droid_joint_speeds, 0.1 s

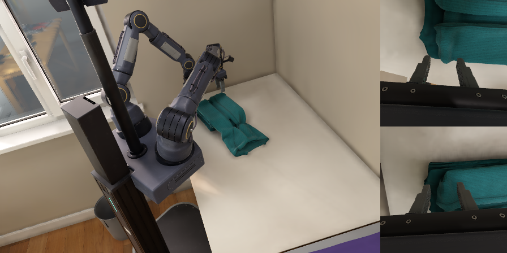R joints -22 87 19 33 -39 74 -121, 607 105 118, 0 0 -100, -32 -95 0, 46. L joints -8 47 -4 104 -30 36 12, 461 155 117, 0 0 -100, -32 -95 0, 46. Torso joints 594. Base. Camera -436 -996 1048, 46 65 -60, 70 -68 -20

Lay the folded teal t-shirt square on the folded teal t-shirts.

[0.24, -0.44, -0.04, 0.80, -0.03, -0.30, 0.12, 0.58, -0.30, -0.02, -0.01, 0.10, 0.04, 0.02, 0.26, 0.58, 0.001, 0.000, 0.000, 0.00]
